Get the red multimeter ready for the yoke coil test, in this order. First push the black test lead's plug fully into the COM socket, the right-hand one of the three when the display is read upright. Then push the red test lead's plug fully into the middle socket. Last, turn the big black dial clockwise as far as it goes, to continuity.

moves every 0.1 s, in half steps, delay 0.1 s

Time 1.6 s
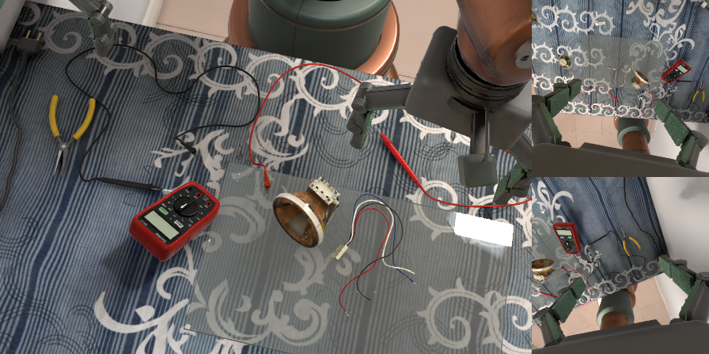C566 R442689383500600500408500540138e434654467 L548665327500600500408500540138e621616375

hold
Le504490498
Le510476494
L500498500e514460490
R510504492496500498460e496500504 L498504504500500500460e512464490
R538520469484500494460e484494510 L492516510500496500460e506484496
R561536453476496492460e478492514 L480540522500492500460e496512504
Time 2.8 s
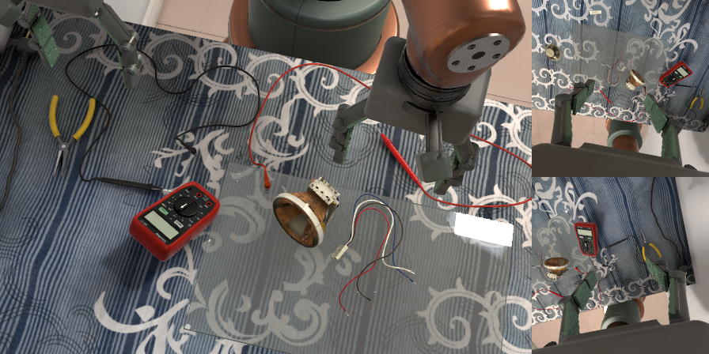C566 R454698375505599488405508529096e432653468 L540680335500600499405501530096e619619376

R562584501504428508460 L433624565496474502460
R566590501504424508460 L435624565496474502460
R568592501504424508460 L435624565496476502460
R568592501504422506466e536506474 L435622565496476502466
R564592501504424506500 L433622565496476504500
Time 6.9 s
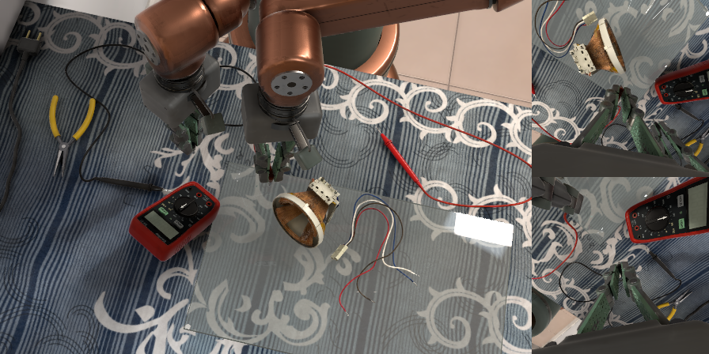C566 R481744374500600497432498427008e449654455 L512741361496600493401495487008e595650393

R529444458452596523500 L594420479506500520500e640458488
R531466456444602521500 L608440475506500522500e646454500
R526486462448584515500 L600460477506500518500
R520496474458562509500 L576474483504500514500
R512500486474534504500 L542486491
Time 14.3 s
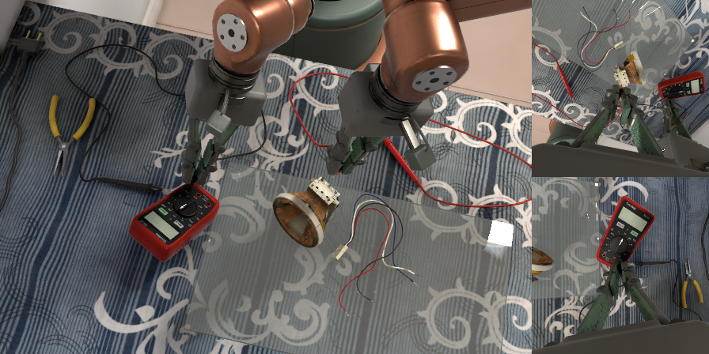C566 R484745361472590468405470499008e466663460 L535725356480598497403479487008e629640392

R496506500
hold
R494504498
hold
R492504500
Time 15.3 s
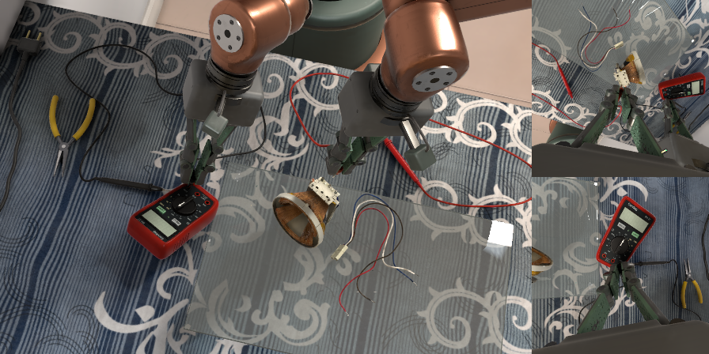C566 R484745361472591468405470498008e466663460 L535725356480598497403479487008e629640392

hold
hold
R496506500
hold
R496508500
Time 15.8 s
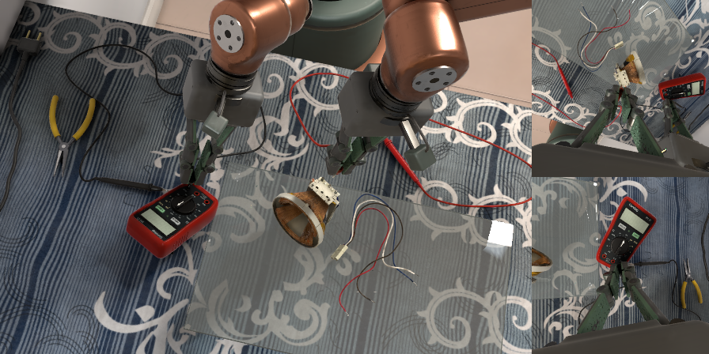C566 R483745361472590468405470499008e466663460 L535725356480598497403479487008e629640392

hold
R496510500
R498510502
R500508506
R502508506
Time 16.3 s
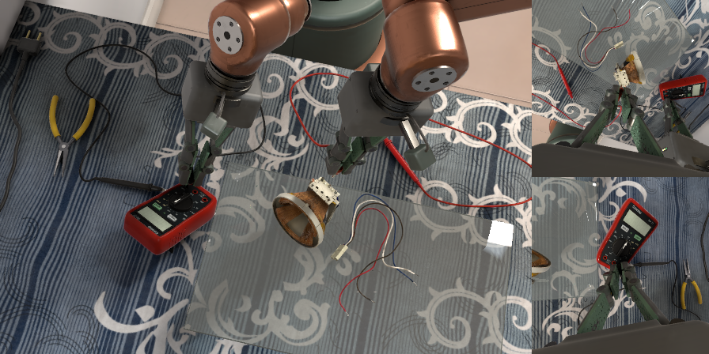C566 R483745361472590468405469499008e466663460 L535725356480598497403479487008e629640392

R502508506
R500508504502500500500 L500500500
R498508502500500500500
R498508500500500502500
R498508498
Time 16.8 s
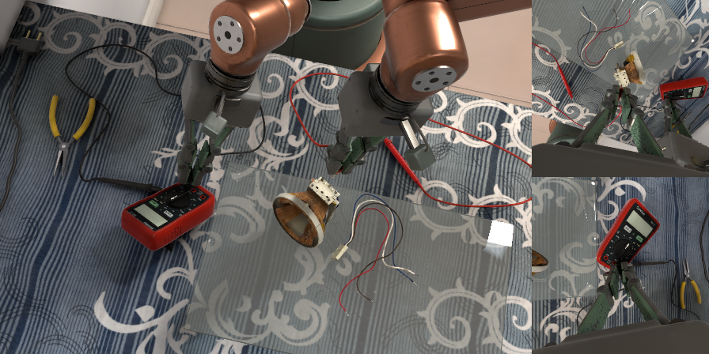C566 R483746361471590468405469499008e466663460 L535725356480598497403479487008e629640392

R498508498
R500508498500500500500
R500506498
R500506500500500502500
R498506500
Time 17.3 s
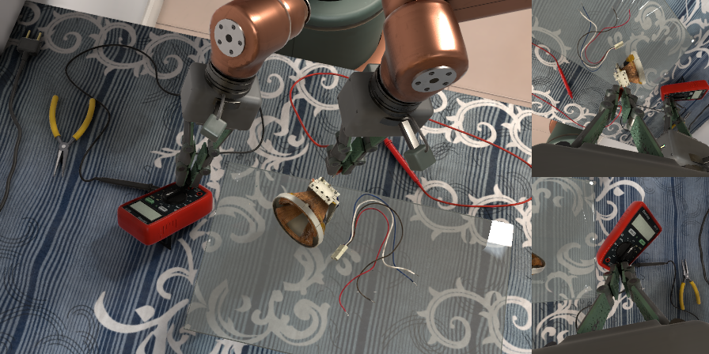C566 R482746361469590468406467499008e467663459 L535725356480598497403479487008e628640392

R498506500
hold
R498506498500500500500
hold
R498506498
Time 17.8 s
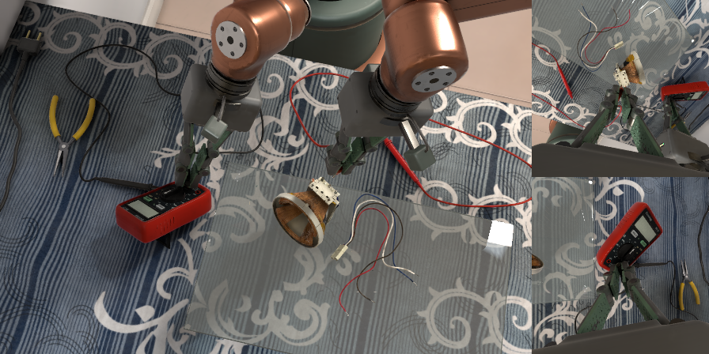C566 R482747361468589468406466499008e467663459 L535725356480598497403479487008e628640392

hold
R496508498500502502500
hold
hold
R496508500
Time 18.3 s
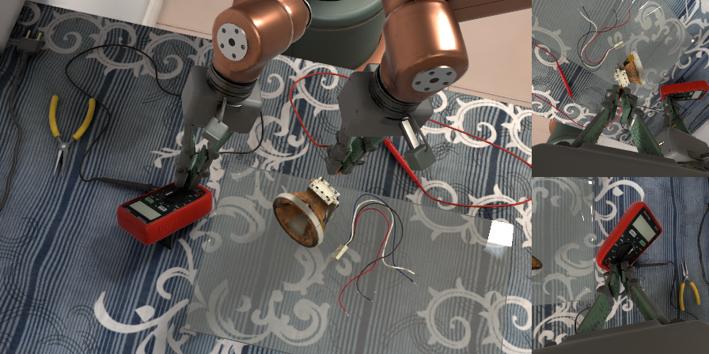C566 R482747360467589468406465500008e468662458 L535725356480598497403479487008e628640392

R494508500
R500500500
hold
hold
hold
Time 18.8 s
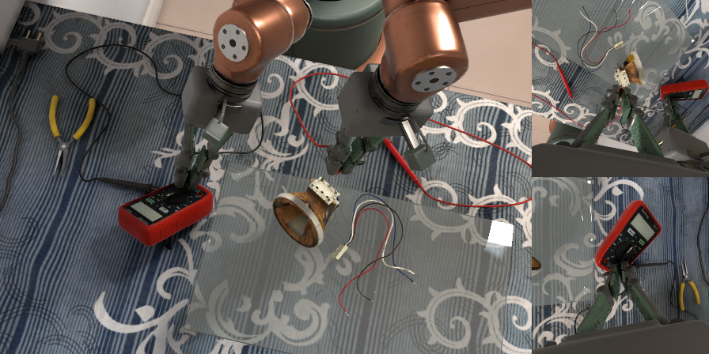C566 R481747360467589468406465500008e468663458 L535725356480598497403479487008e628640392

hold
R498500500
R496506498
R494510498
R494516496
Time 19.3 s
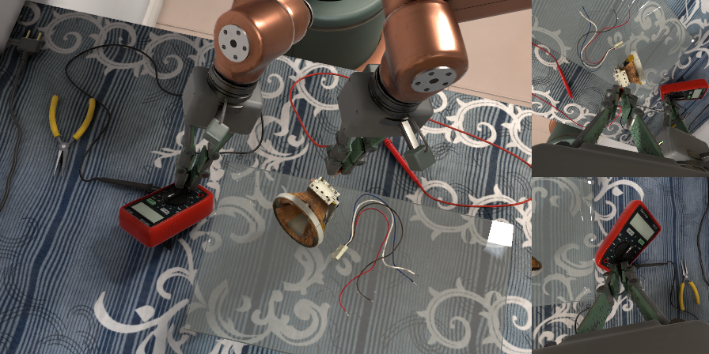C566 R481747360467589468406465500008e468662458 L535725356480598497403479487008e628640392

R490520498
R488524498
R486522500
R484524504
R486524504
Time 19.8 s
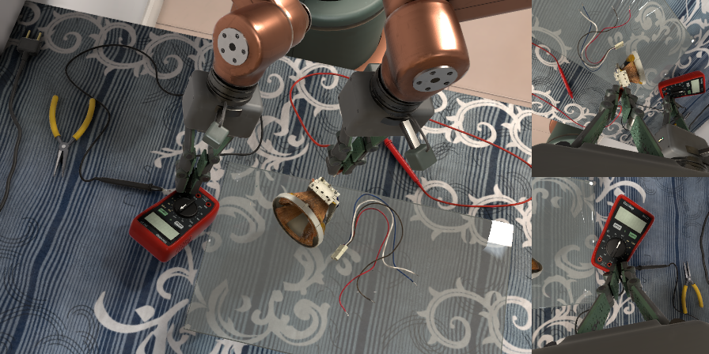C566 R481749359468589467406466500008e469662458 L535725356480598497403479487008e629640392

hold
hold
R490514506
R494506508
R496498508
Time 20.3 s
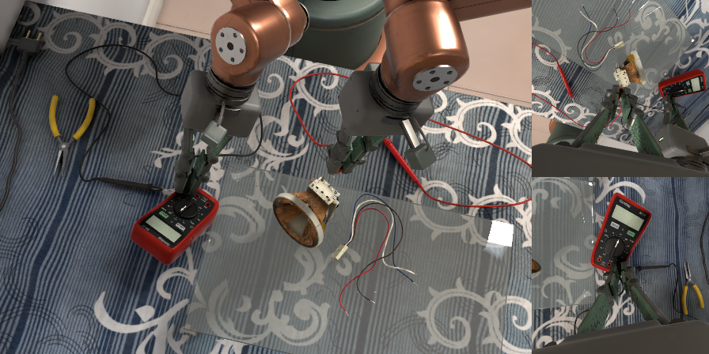C566 R481749359468589466406466500008e469662458 L535725356479598497403479487008e628640392

R500492506
hold
hold
hold
hold
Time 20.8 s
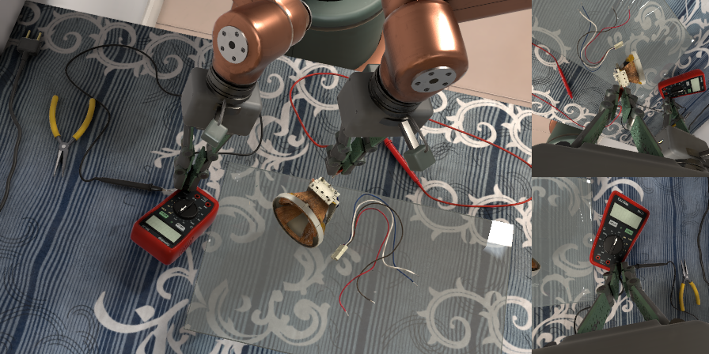C566 R481748360467589468406465500008e469663458 L535725356480598497403479487008e628640392

hold
R500498500500500500510
R500498500500500500508
hold
hold
R502494502
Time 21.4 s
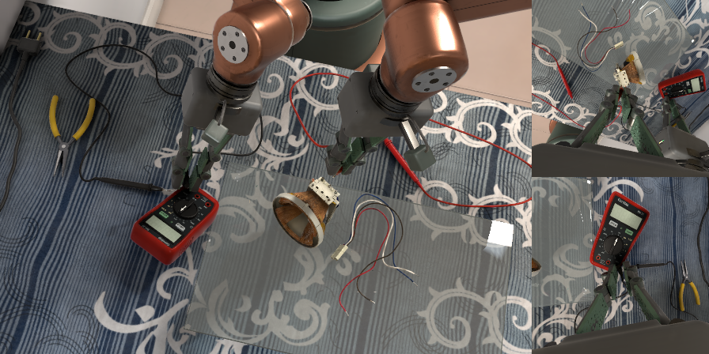C566 R481748360467589468406465500016e469662458 L535725356480598497403479487008e629640392

R504484506
R508476510
R508472512
R506476512
R502484508
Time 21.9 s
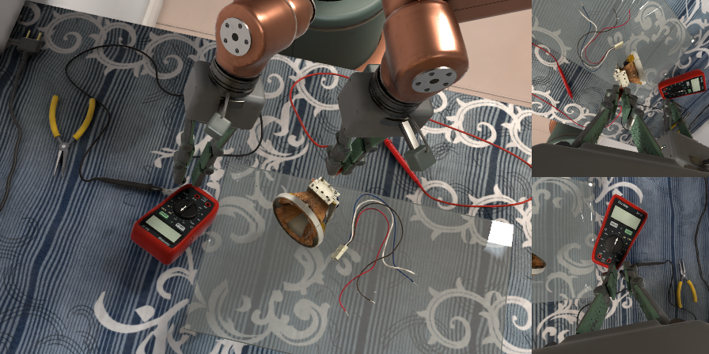C566 R482745361467589468406465500016e467663460 L535725356480598497403479487008e629640392

hold
hold
hold
hold
R500500500500500500484
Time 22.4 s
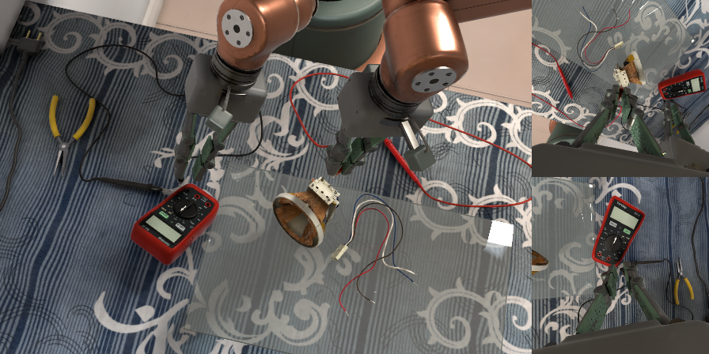C566 R483743362467589468406465500016e467663461 L535725356480598497403479487008e628640392

hold
hold
hold
hold
hold
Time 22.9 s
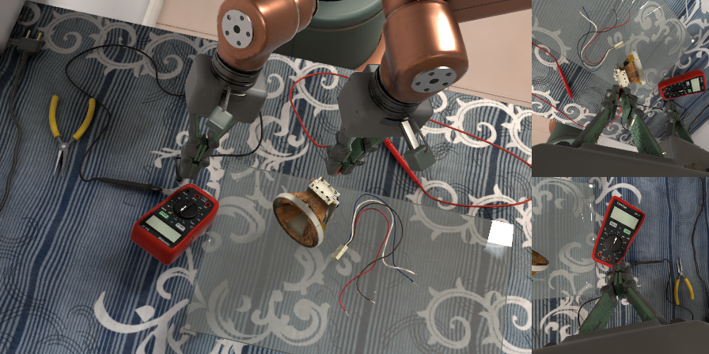C566 R483743362467589468406465500000e467663460 L535725356480598497403479487008e628640392

hold
R498508498
R494516496
R492522494
R492522494
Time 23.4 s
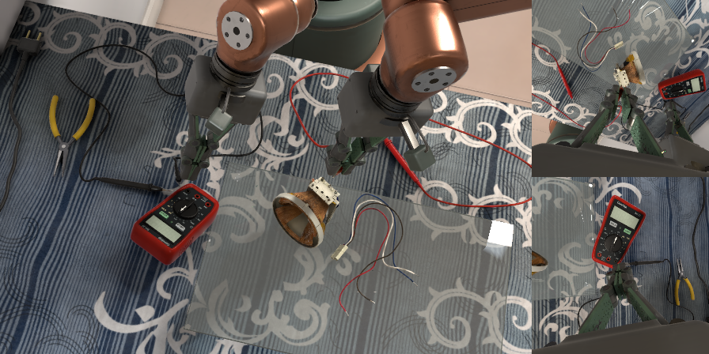C566 R482744362467589468406465500000e467663460 L535725356480598497403479487008e628640392

R490522496
R490522496
R490522498
R492520498
R494518498
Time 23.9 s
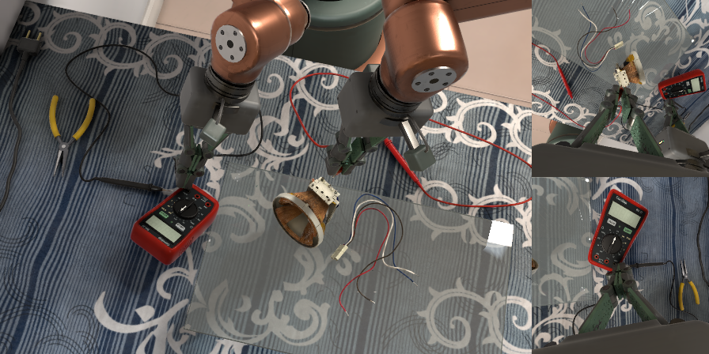C566 R480749361467589468406465500000e469663459 L535725356480598497403479487008e628640392

R494516498
R490520498
R490522498
hold
R490520498
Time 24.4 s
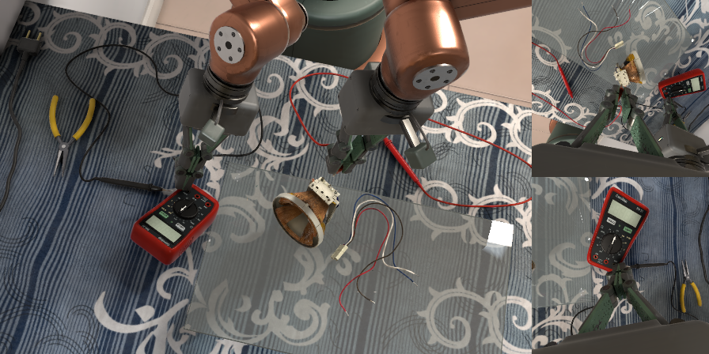C566 R480750361467589467406465500000e469663459 L535725357479598497403479487008e628640392

R498504500
R506486502
R512474504e488498502
R516464504
R512470506
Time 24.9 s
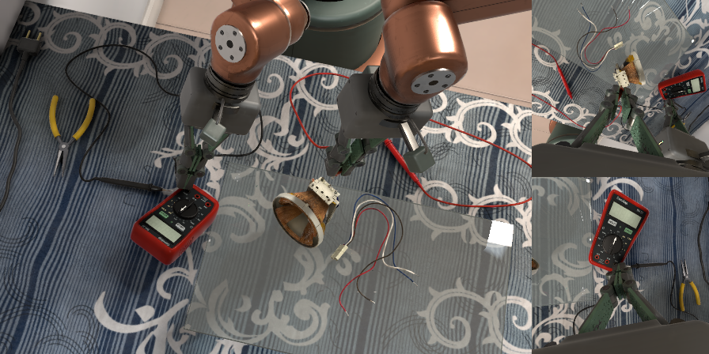C566 R481747361467589468406465500000e468663459 L535725356480598497403479487008e628640392

hold
hold
hold
hold
R502492504504488502526
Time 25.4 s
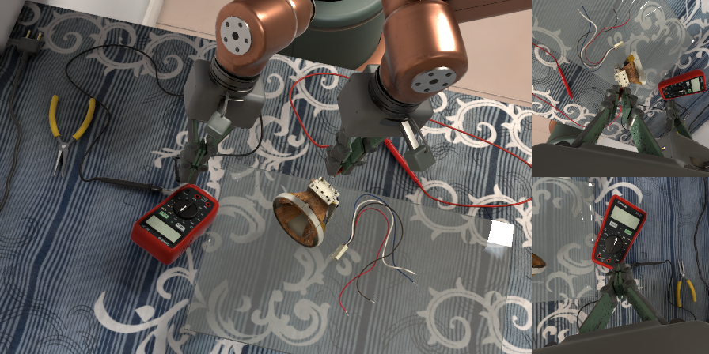C566 R482745361467589468406465500000e467663459 L535725356480598497403479487008e629640392

R504484506512472506500
R504478508524444512500
R502476508536418518500
R494484508544396523500
R492492506548384523500
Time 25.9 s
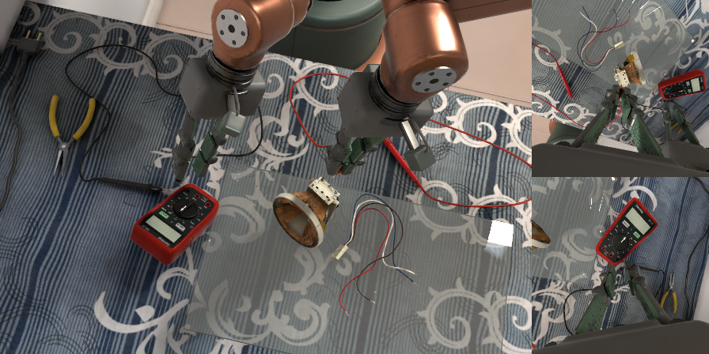C566 R483741363470591470415461464025e462661458 L535725356480598497403479487008e629640392

R488498504548378521500
R488500502546374519500e443436447
R486500502544372517500e447434449
R488500502542370515500
R486500504540370513500
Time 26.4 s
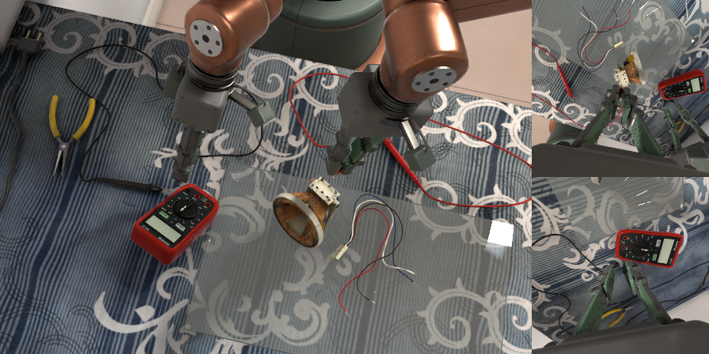C566 R481741363478595478476473407026e450650449 L535725356480598497403479487008e629640392

R486498504536370510500
R488498502534368506500
R488500502530368504500
R490502502528366502500
R492506502526368500500
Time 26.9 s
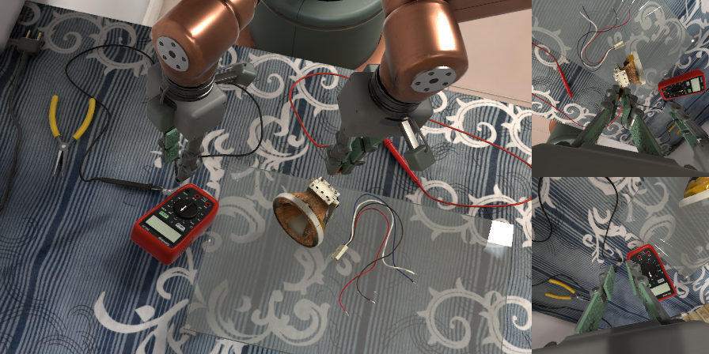C566 R478741364488598487565498424026e443637440 L535725356480598497403479487008e629640392

R494510502522370498500
R496514500520376496500
R498512502514398494500
R500508500510426496500
R502504500504458496500
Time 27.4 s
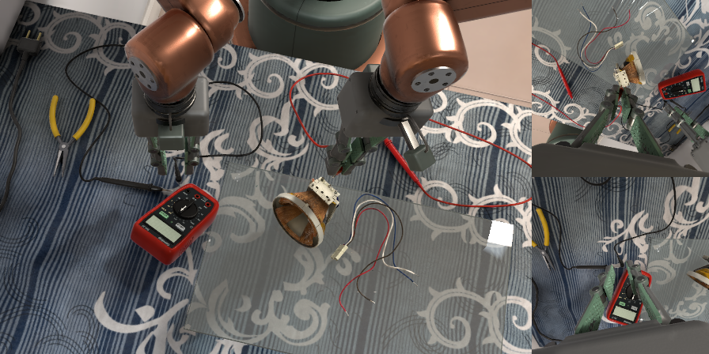C566 R477744364497600497599503511026e445630435 L535725356480598497403479487008e628640392

hold
hold
hold
hold
R498508502502500500500
R498520502
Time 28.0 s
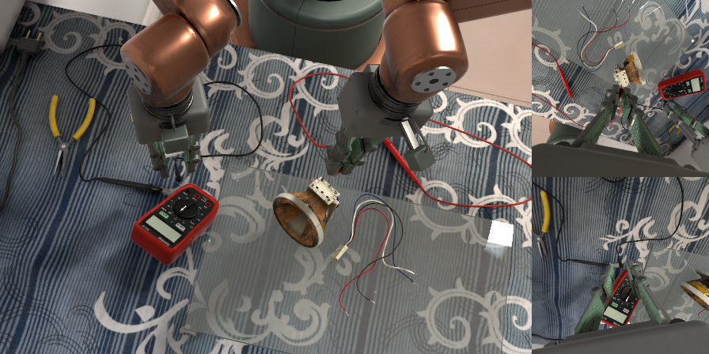C566 R477744364499600498597502524026e445630434 L535725356480598497403479487008e629640392

R498534502504502500500
R500542502
R500538500
R500530502
R500516500
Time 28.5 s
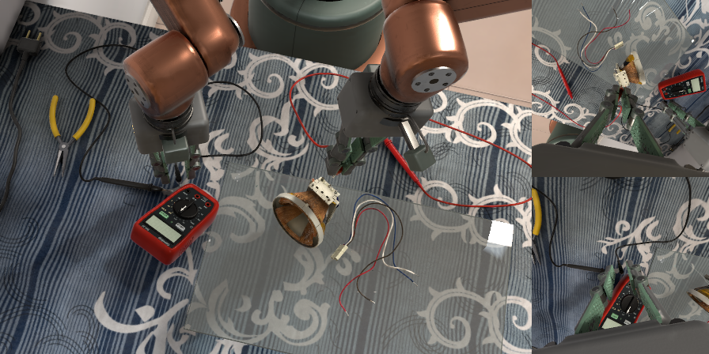C566 R477751364499600500597501523026e452634434 L535725356480598497403479487008e629640392

hold
R500502500
R498500500500500500500
hold
hold
R500500500500500500474
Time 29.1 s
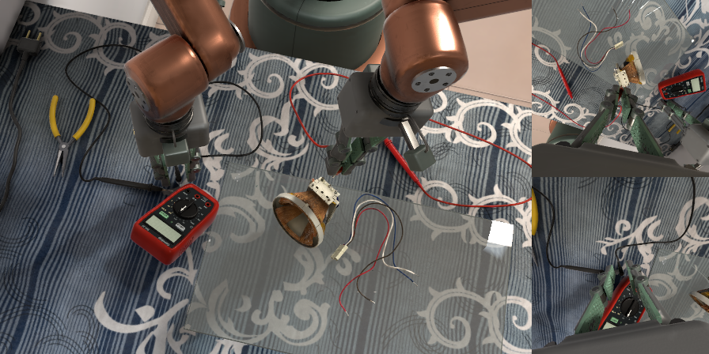C566 R477753364499600500597501523026e454635434 L535725356480598497403479487008e629640392

hold
hold
hold
hold
hold
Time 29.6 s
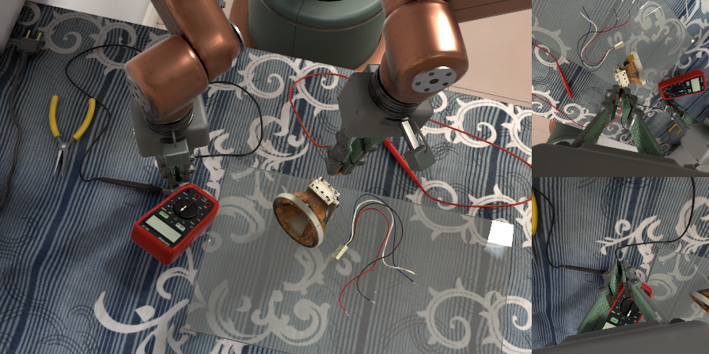C566 R477753364499600500597501523009e454636434 L535725356480598497403479487008e629640392

hold
hold
R500498502
R500490502
R500480500
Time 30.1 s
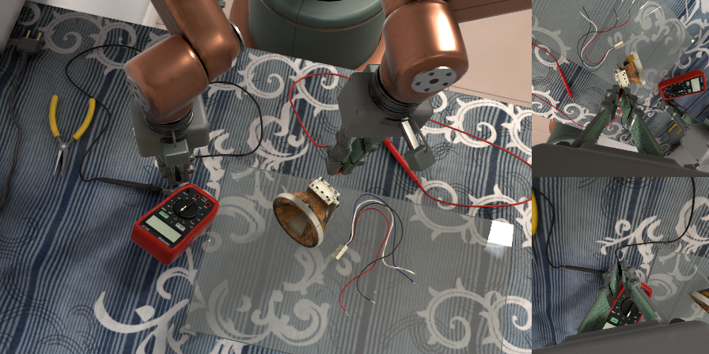C566 R477753364499600500597501523008e454636434 L535725356480598497403479487008e629640392

R502462500498500500500
R504448500494500504500e452462495
R510438500486504510500
R516440502478506518500
R526456500468508524500
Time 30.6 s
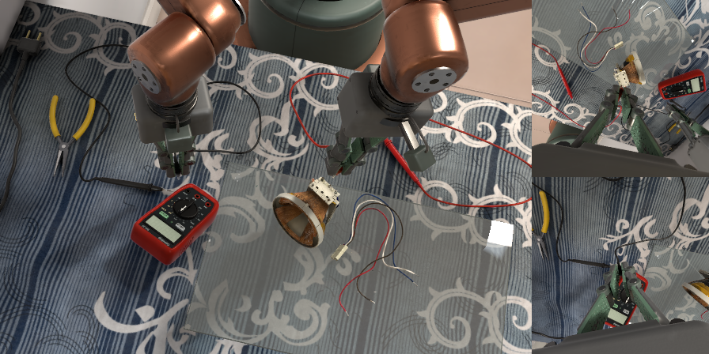C566 R477743364495600495597506522008e446630434 L535725356480598497403479487008e628640392

R532472500460508527500
R532494494458508525500
R528508492462508522500
R520518492474506514500
R510516494484504510500
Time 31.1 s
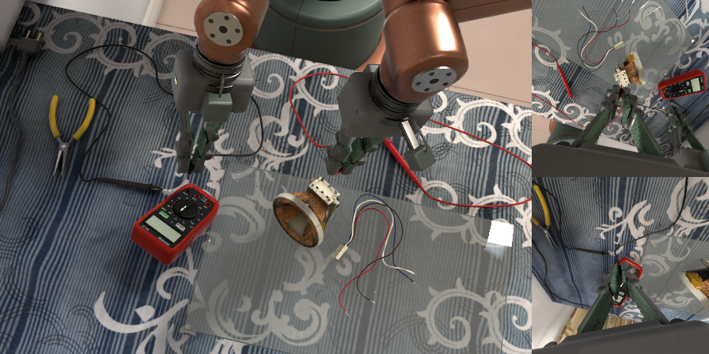C566 R483740363477593470596527511008e443631436 L535725356480598497403479487008e628640392

R504510496492500504500
hold
hold
hold
R498506500
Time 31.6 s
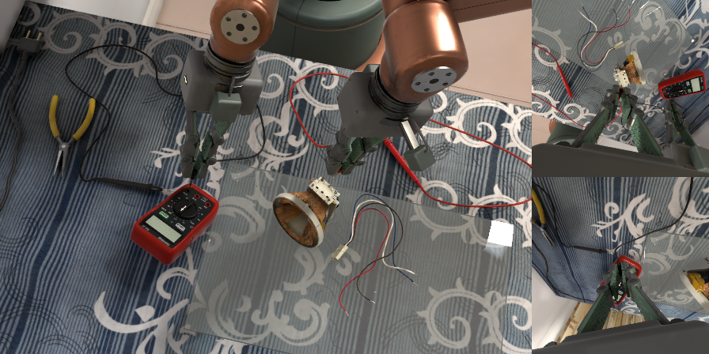C566 R484741362475590465595530509008e446634437 L535725356480598497403479487008e628640392

R496512498
R494518496502502500500
R494520494
R496518494
R496514496
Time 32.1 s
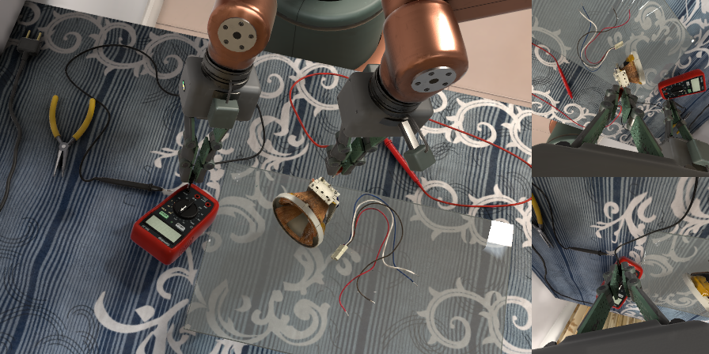C566 R483744361474591466595530509008e448635437 L535725356480598497403479487008e628640392

hold
hold
hold
R496510498
R494518494
R490526492
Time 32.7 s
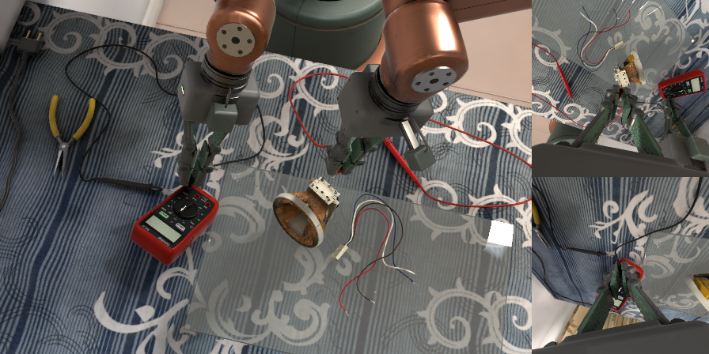C566 R483746361474590466595530509008e449636437 L535725356480598497403479487008e628640392

R490528494
R488528494
R488528496500500500500
R488526496
R488526498
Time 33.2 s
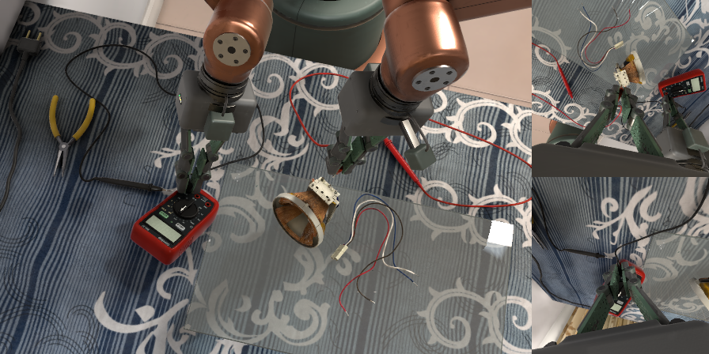C566 R482749360474590465595530509008e452639438 L535725356480598497403479487008e628640392

R486528496
R488526498
R490518498
R494510500
R498502500
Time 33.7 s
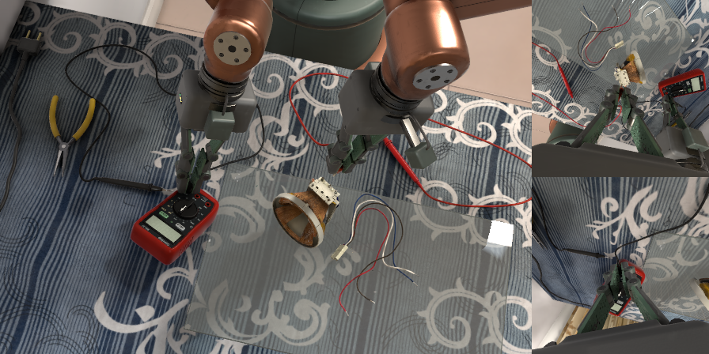C566 R482749360474590465595531509008e452639438 L535725357479598497403479487008e628640392

R500498502
R500496502
hold
hold
hold
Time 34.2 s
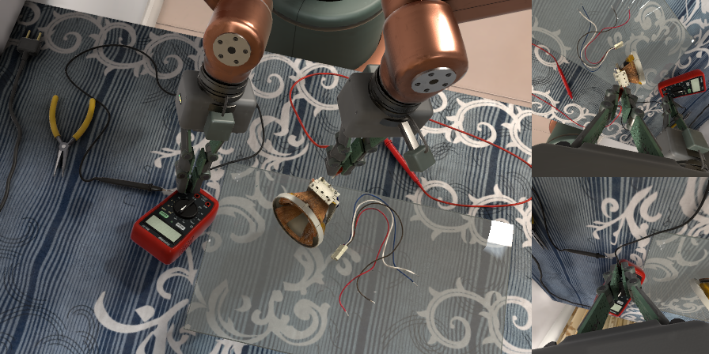C566 R482749360474590466595530509008e451638438 L535725356480598497403479487008e628640392

hold
hold
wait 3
R500498500500500500516
hold
hold
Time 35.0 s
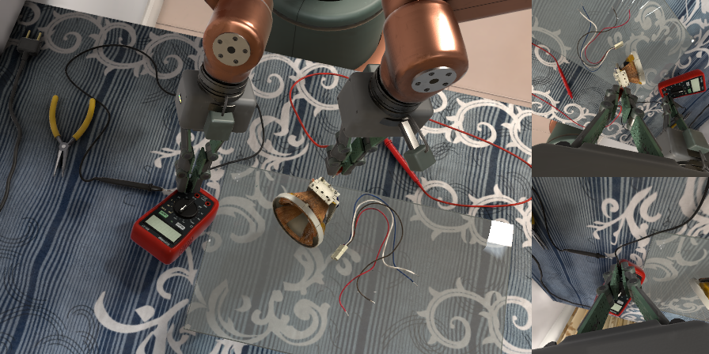C566 R482749360474591466595530509010e451638438 L535725356480598497403479487008e628640392

hold
hold
hold
R502494502
R504486506
R502470506 L492500502496508500500
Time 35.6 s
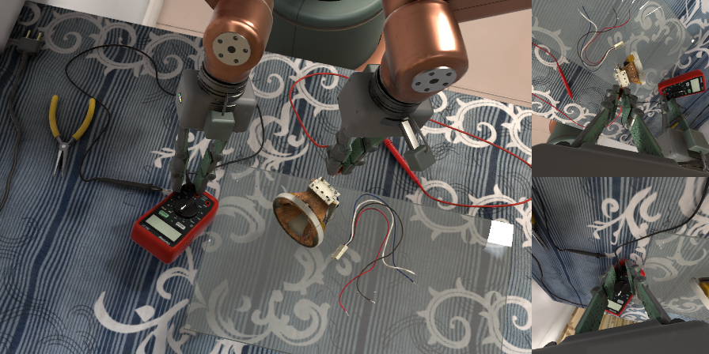C566 R482749360474591466595530509024e451638438 L535725356480598497403479487008e628640392

R496452502504500500500 L480502504490522500500
R480436486508500498500 L454504505480546498500
R458424467516500496500 L426508509466576496500
R441420449520500496500 L400512511456600493500
R429416439524500496500 L386514513448616489500e416496467
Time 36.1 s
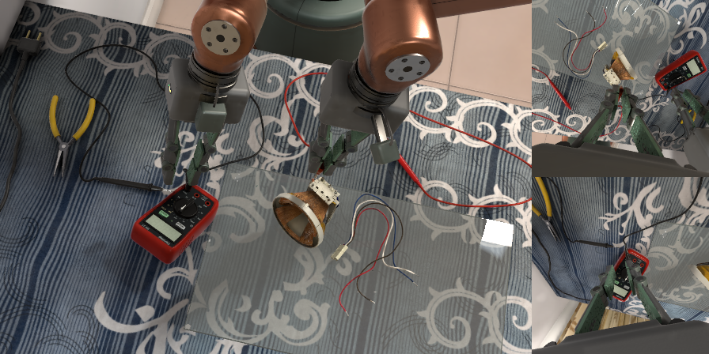C566 R480739359475592469595529510024e445631435 L529726357479598492403480510008e624640391

R429416435524500494500 L382516514446618483500e404494465
R429418437524500494500 L382520514446616481500e396492469
R439428445520500494500 L388528515450606479500e392496479
R453446459514500496500 L394538513454594477500e390500489
R470466476508500498500 L408546509462574480500e396506499
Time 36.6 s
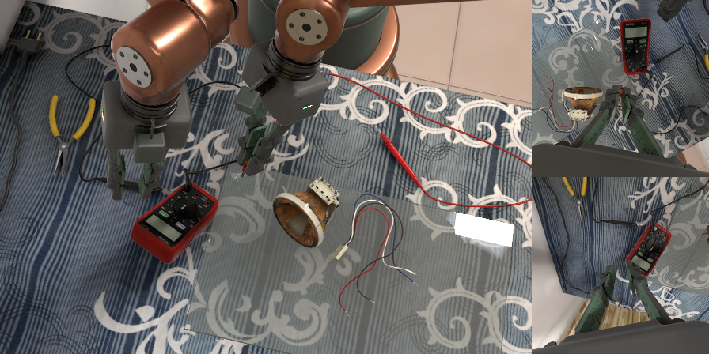C566 R465722345479597485596523515024e445617428 L505730359476594474443508582008e604639384

R486484488504500500500 L426552503472554484500
R496494496 L450546497482534490500
L472536494
L488524494
hold
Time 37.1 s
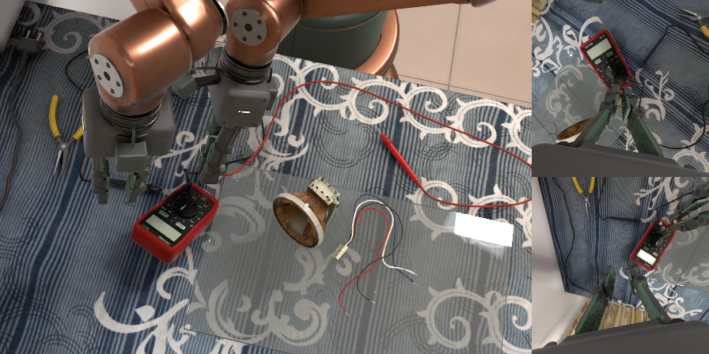C566 R461718342480597489596522516024e447615426 L489740360475590465481531593008e586641385

hold
hold
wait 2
L500506498
L498512496
L496518494500500502500
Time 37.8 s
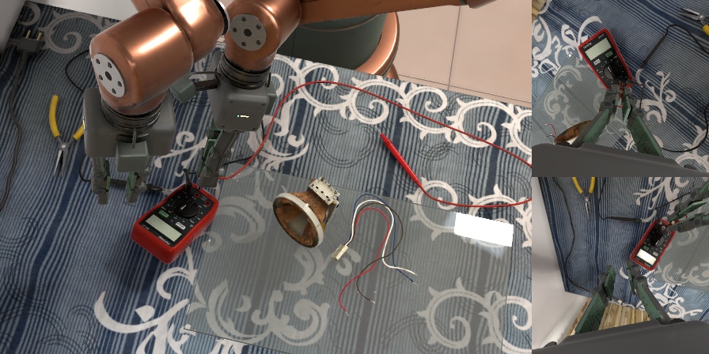C566 R461718342479597489596522516024e447615426 L489742359475590465481530593008e585642386

L496520494
L496518496
L498512496
L498506498
hold
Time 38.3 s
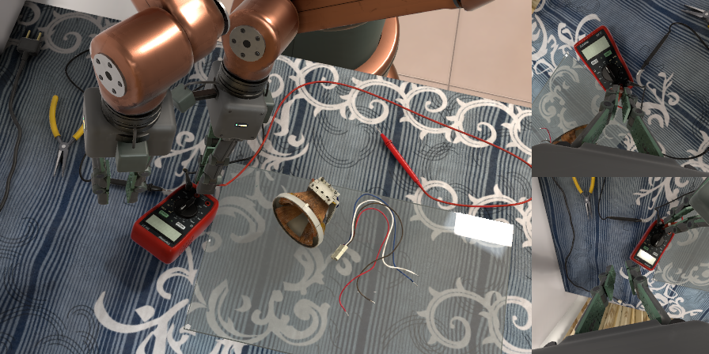C566 R461718342479597489596522516024e447615426 L488745358474590465480530593008e584644388

hold
L500500500
hold
L500502500
L498508496
L496516494
L496524492
L496526492
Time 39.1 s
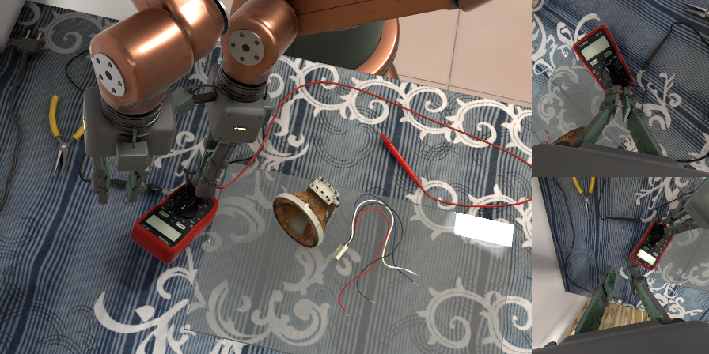C566 R461718342479597489596522516024e447615426 L488747357474590465481530593008e583645388

L496526492
L498528492
L498526494
L500526494
hold
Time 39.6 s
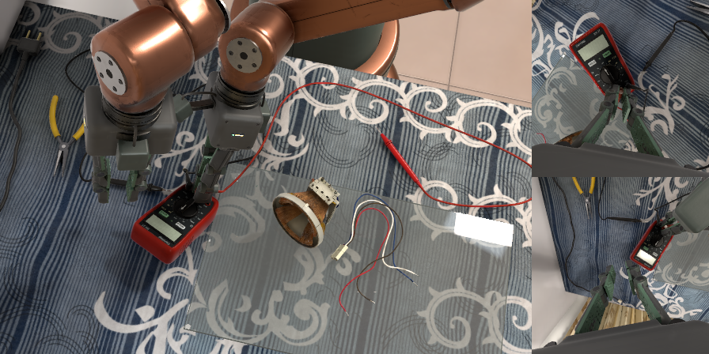C566 R461717342479597489596522516024e447615426 L487749356474590465481531593008e581646390

L500524494
L502516496
L502508500
L502500500
L502496502
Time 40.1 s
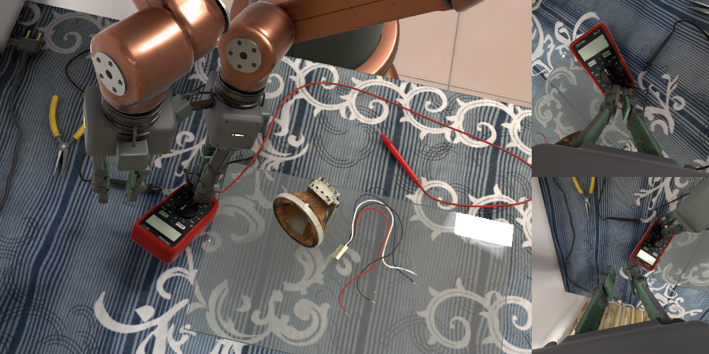C566 R461718342479597489596522516024e447615426 L487749356474590465481531593008e581646390

L502494502
hold
hold
hold
hold
L500498502500500500510
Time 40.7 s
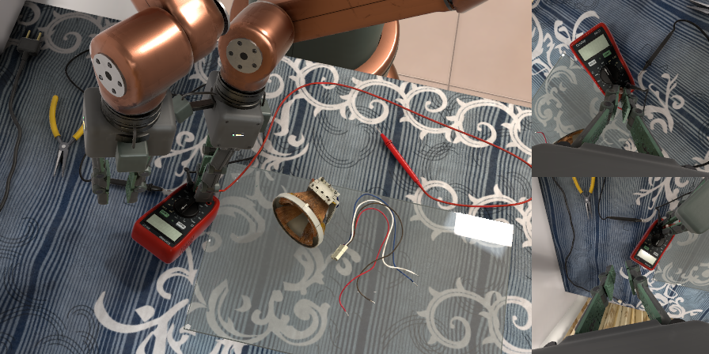C566 R461718342479597489596522516024e447615426 L487749357474590466480530593008e581646390

L500498502500500500509
hold
hold
L502494500e502494496
L504486504500498502500e508490492
